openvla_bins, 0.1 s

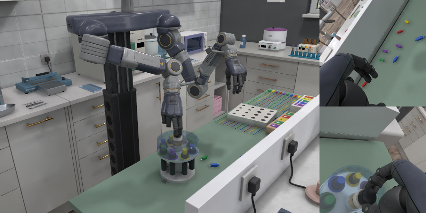R 63 93 1072, 2 93 37, -2 37 -93, 21, tips 15 27 124, 24 63 125, 10 62 125, -10 43 56, -22 42 50. L 336 -81 1322, 3 93 37, -28 -35 89, 46, tips 15 -16 125, 24 -77 126, 6 -77 126, -10 -40 66, -21 -39 60. Base. Camera 677, -2 -93 -38

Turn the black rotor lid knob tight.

128 128 128 129 163 143 15 128 123 132 129 131 130 128 129 128 128 128 128 128 128 128 128 128 128 128 128 128 124 128 128 128 128 128 128 128 128 128 128 128 128 128 128 128 128 128 128
